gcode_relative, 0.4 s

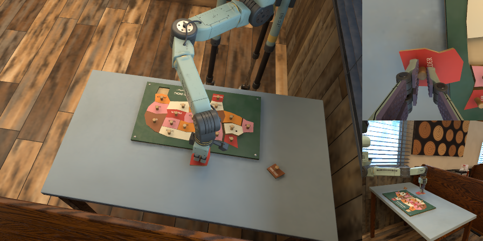R 814 -135 76, 1 0 -100, -99 15 -1, 12. Base. Camera 1260 -143 1069, -51 -8 -86, -16 99 0

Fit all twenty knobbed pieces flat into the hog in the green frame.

G91 G1 X-87.5 Y0.4 Z5.3 A0.0 B0.0 C0.0 S7.4
